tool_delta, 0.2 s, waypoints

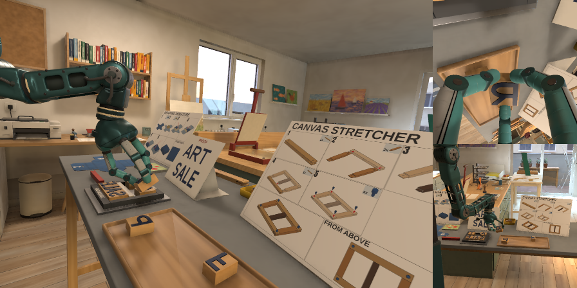R -175 168 538, 52 85 2, 85 -52 6, 42, tips 0 -17 153, 15 8 152, -47 27 153. Base. Camera 271, 1 14 99, 100 -7 0

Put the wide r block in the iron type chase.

R518497499502503519485t500501499i498499499m511493499 B500500500
